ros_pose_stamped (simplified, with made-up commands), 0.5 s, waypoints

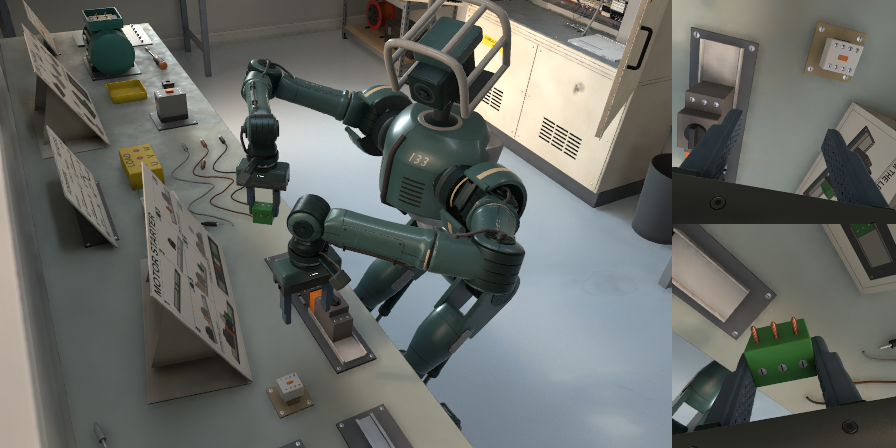R 423 -94 132, 0 -1 -100, 82 -57 1, 44. L 482 258 151, 1 0 -100, 100 0 1, 68. Base. Camera 825 958 929, -39 -70 -60, -89 46 5
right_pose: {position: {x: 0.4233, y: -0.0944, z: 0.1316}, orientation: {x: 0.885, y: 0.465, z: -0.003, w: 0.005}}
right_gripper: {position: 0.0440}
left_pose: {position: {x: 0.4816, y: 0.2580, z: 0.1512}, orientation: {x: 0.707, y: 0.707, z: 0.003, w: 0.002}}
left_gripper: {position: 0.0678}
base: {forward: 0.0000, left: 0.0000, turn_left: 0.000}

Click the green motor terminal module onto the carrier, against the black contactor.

right_pose: {position: {x: 0.3937, y: 0.0112, z: 0.1066}, orientation: {x: 0.716, y: 0.699, z: -0.001, w: 0.003}}
right_gripper: {position: 0.0340}
left_pose: {position: {x: 0.4820, y: 0.2580, z: 0.1518}, orientation: {x: 0.707, y: 0.707, z: 0.009, w: 0.001}}
